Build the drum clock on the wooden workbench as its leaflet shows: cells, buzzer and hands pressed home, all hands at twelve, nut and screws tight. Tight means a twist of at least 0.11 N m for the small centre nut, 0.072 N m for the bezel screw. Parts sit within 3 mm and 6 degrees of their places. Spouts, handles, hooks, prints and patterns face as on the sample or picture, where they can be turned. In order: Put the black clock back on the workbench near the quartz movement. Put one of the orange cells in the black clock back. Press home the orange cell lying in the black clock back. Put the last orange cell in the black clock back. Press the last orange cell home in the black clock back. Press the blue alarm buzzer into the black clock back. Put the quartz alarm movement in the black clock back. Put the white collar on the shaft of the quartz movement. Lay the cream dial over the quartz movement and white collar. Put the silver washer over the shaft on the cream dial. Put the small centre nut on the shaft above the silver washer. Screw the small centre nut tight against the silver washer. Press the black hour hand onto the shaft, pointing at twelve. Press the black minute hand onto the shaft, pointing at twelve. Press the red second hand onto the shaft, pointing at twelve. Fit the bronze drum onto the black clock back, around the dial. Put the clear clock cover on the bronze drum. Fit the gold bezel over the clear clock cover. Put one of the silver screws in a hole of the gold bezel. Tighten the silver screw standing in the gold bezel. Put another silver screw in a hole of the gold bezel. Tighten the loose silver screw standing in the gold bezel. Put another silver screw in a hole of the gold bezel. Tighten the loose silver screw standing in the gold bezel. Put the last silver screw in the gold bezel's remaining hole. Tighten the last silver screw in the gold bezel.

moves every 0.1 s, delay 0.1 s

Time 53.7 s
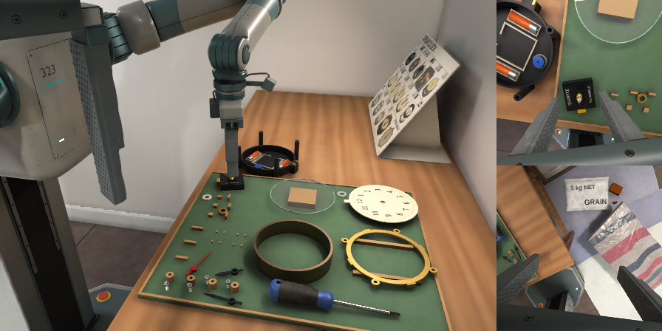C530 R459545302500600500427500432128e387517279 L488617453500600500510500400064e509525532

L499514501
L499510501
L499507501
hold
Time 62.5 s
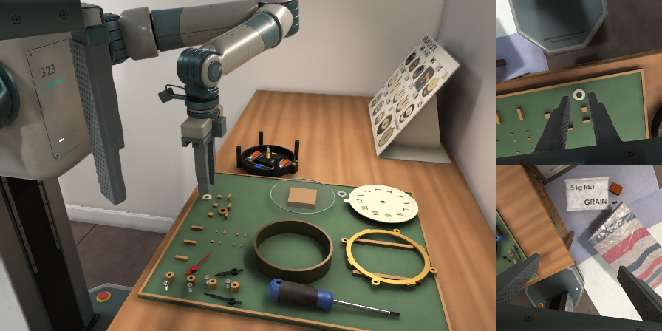C530 R459545302500600500427500432128e387517279 L474621438500600500525500597030e516538511

L499515501
L499511501
L499508501
L499505501
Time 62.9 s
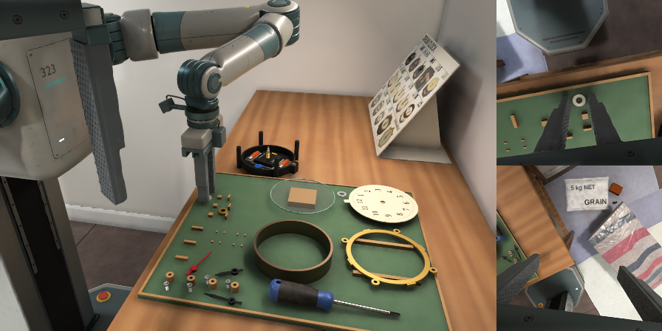C530 R459545302500600500427500432128e387517279 L474626438500600500525500597030e516543510

hold
hold
hold
L499499501500500499470
hold
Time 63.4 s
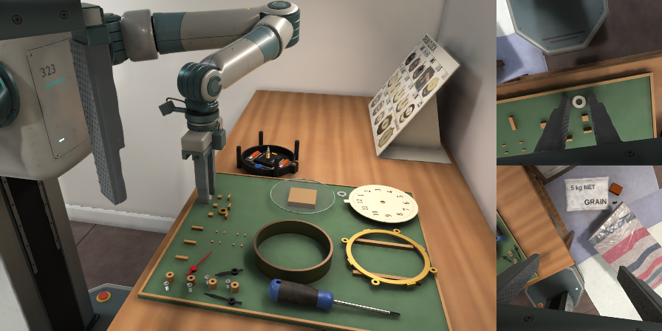C530 R459545302500600500427500432128e387517279 L474627438500600500525500597030e516544510

hold
hold
hold
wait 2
L500495501
